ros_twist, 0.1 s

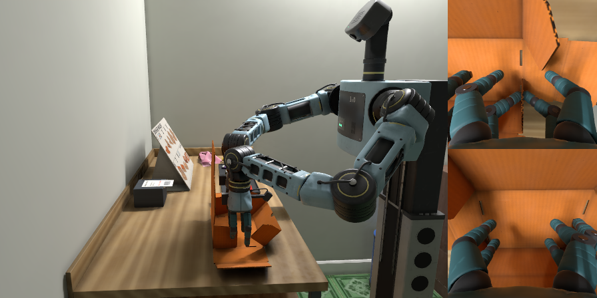R 484 45 57, 0 0 -100, -3 100 0, 84, tips 19 -48 131, 19 52 131, -19 47 132, -19 -48 131. L 484 177 45, 1 0 -100, -2 100 0, 64, tips 18 43 131, 19 -37 131, -19 -7 125, -19 7 127. Base. Camera 555 1059 490, -3 -98 -22, -100 4 -1

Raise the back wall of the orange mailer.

right_twist: {linear: {x: 0.000, y: 0.000, z: 0.000}, angular: {x: 0.00, y: 0.00, z: 0.00}}
right_gripper: {position: 0.082}
right_thumb: {thumb_x: 0.000, thumb_y: 0.000, thumb_z: 0.000}
right_index: {index_x: 0.000, index_y: 0.000, index_z: 0.000}
right_middle: {middle_x: 0.000, middle_y: 0.000, middle_z: 0.000}
right_ring: {ring_x: 0.000, ring_y: 0.000, ring_z: 0.000}
left_twist: {linear: {x: 0.000, y: 0.000, z: 0.000}, angular: {x: 0.00, y: 0.00, z: 0.00}}
left_gripper: {position: 0.064}
left_thumb: {thumb_x: 0.000, thumb_y: 0.000, thumb_z: 0.000}
left_index: {index_x: 0.000, index_y: 0.000, index_z: 0.000}
left_middle: {middle_x: 0.000, middle_y: 0.000, middle_z: 0.000}
left_ring: {ring_x: 0.000, ring_y: 0.000, ring_z: 0.000}
cmd_vel: {linear: {x: 0.000, y: 0.000}, angular: {z: 0.00}}
